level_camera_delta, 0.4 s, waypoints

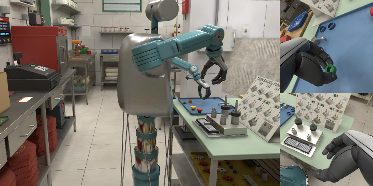R 302 194 1094, -35 83 43, 93 33 14, 40, tips 15 19 125, 21 74 125, 4 74 125. L 477 467 1836, 0 100 1, -76 0 64, 18, tips 15 -29 124, 24 -61 125, 6 -62 125. Base. Camera 529, 0 23 97, 100 0 0

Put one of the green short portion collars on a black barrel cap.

R500500500500500500499t500500500i500499500m500500499 L510420374499501500485t500492498i499505499m500505498 B500500500
